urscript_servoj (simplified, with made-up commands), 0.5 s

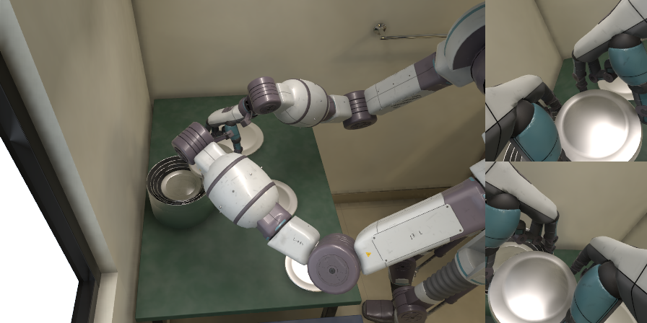R joints 47 20 -29 107 8 -95 56, 745 -126 163, 7 14 -99, 92 -40 1, 74, tips 20 -7 153, 20 119 155, 9 56 79. L joints 66 14 -40 77 58 -75 -13, 804 -45 164, -12 -10 -99, -62 79 -1, 73, tips 20 4 153, 20 -123 154, 9 -56 78. Torso joints 526. Base. Camera 574 851 1141, 7 -69 -72, -99 -11 0
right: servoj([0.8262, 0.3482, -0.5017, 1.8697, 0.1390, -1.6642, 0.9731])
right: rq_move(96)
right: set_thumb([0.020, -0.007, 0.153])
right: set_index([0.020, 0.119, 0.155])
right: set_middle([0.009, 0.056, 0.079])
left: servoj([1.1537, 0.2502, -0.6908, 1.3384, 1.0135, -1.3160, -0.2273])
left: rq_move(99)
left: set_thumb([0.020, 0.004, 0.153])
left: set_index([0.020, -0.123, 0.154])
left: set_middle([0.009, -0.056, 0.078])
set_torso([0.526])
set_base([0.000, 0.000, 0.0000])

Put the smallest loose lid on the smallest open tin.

right: servoj([0.9036, 0.3403, -0.5109, 1.7355, 0.2849, -1.5256, 0.7833])
right: rq_move(127)
right: set_thumb([0.025, 0.004, 0.155])
right: set_index([0.022, 0.109, 0.156])
right: set_middle([0.009, 0.055, 0.079])
left: servoj([1.1375, 0.2706, -0.6683, 1.3646, 0.8932, -1.2799, -0.0327])
left: rq_move(131)
left: set_thumb([0.024, -0.007, 0.154])
left: set_index([0.021, -0.115, 0.156])
